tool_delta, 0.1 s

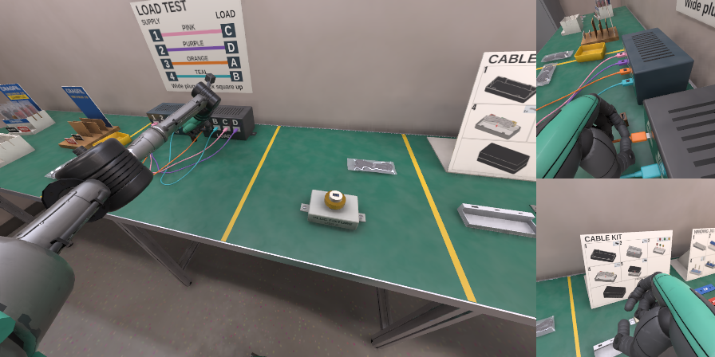R 451 78 232, -24 90 36, 83 0 55, 5, tips 17 32 107, 18 61 108, 6 43 74, -10 40 66, -22 39 60. L -281 354 664, 5 90 44, 99 0 -12, 0, tips 17 -39 107, 19 -51 108, 6 -45 63, -10 -44 56, -22 -42 51. Base. Head 18 30. Camera 399, -5 68 73, 100 8 0

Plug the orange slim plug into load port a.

R501501501500500500499t500500500i500500500m500500500r500500500l500500499 L501501502500500500500t503482488i504517486m500501500r499501499l500500500 B500500500 E500500
